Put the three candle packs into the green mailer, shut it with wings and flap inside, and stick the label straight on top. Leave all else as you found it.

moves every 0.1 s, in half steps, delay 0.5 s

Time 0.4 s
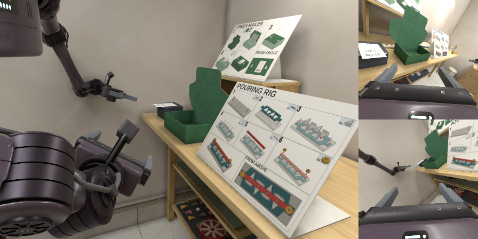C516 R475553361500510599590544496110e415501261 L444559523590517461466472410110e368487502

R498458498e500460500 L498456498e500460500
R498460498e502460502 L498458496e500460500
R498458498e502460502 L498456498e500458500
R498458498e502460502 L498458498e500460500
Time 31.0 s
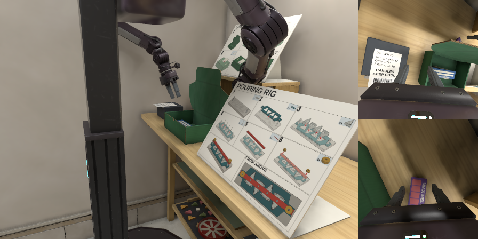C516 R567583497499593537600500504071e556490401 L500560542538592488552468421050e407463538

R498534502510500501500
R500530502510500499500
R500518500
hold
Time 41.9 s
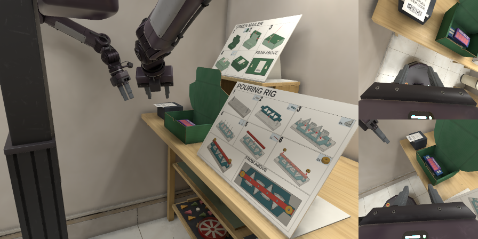C516 R487540444503571570600494501050e516467327 L444560523540591494560469426050e351463509

R596482547466506518500 L609472539523548477500e583538534
R596490549462510502500 L608468542526550481500e591530538
R596496547462512488500 L603464540526552485500e599522539
R587502538465516476500 L595460539525550487500e603512536
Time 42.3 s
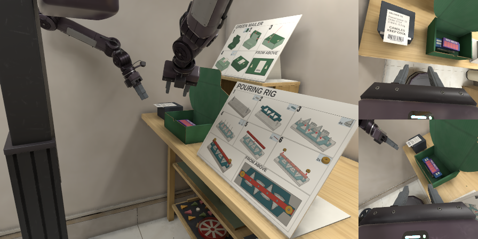C516 R504537448483570569598520504050e522461330 L465560529553584495535472411050e361471515

R578504527468518466500 L587460534525546489500
R564504517471518461500 L563466525521534493500
R551502508475518463500 L540476513514522496500
R534502500484514470500 L517486504506510499500
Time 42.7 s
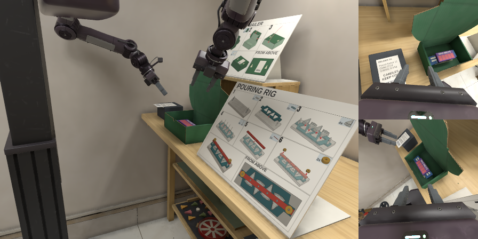C516 R526533458475581553594534493050e533462349 L490554538564576487496486401050e378479522

R520500498492508481500 L504494502502502500500
R510500497495504491500 L498498496
hold
hold
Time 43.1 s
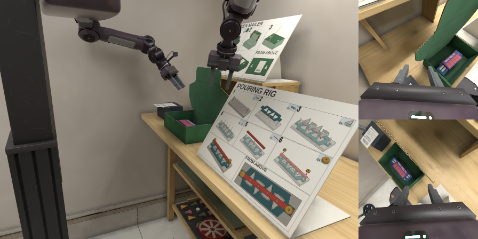C516 R544534466499594533596510475050e539459369 L509547546564574479463505407050e398479529

hold
hold
hold
L500498496
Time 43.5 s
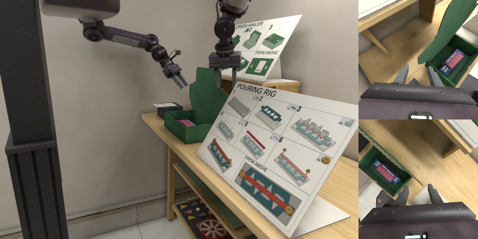C516 R549534467516596524594493468050e539457376 L512546547564574477459508409050e401479530

hold
L500496496
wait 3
R502508498 L507506493
R504520502498500500500 L515518490
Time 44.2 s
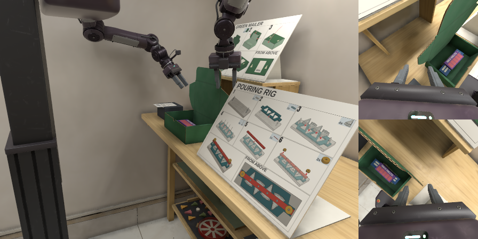C516 R549534467516596524594492468050e539457376 L512546547564574478459508409050e401479530

R509536505494500501500 L526530485
R513546507492500503500 L534538484
R509544507494500503500 L532540480
R500536504494500501460 L520532480502500500460
R488522497496500500460 L499518478502500500460
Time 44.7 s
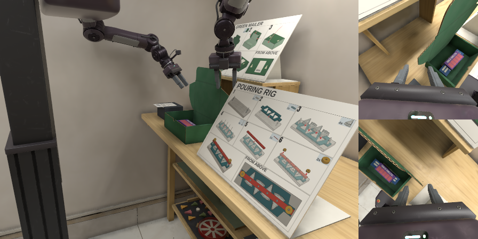C516 R550535467516596524594492468050e539458376 L512546547564574478459508409050e402479530

R475506493500500500460 L483506476500500500460
R469500492 L475500477500500500460
R469500492500500500460 L473500477500500500466
R471502493 L473502475
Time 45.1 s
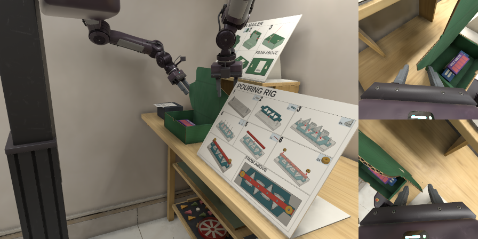C516 R552544469514597519595492468050e538460382 L519555544564574477459507409050e409483528

R473502493500502500500 L477500477500498500500e475508491
R475502493502510500500 L482500484500488500500
R477502495502520500500 L484498482500478498500
R483502496502532502500 L486498482498468498500
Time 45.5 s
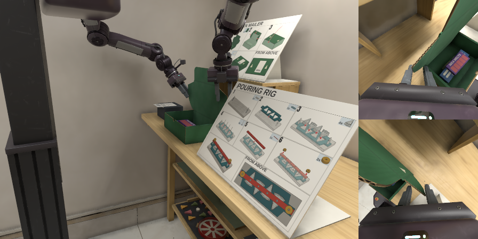C516 R548547468514597518595492468027e537462383 L517557540564574478459508409020e407484527

R484500500504540504500 L490498483496460498500
R486500504504544502500 L496498480496456496500
R487502506504546502500 L498500480498454496500
R487502508504546502500 L501498478498454496500
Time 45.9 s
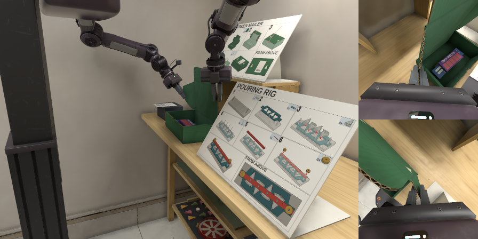C516 R542548468514597518594493466005e537464383 L512558535564574479461507408003e400485525

R485502510506546501500 L501498478496454496500e488532451
R485502510506544501500 L503500477495454495500
R485504510508542499500 L501502478497456492500
R481508506511538493500 L499504478500462486500
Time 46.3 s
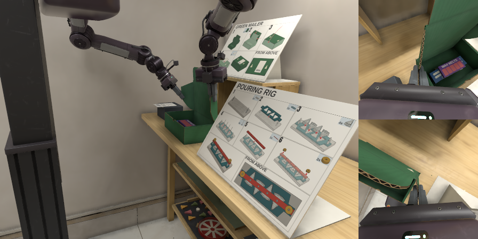C516 R538548469518597516581494442002e535467385 L510558531568573495487505401003e390488519

R478512503514532486500 L496508480502470482500
R475516497516520480500 L492512483507480475500
R473522493515510474500 L488518487511490471500
R473528489515502470500 L487522491514498468500
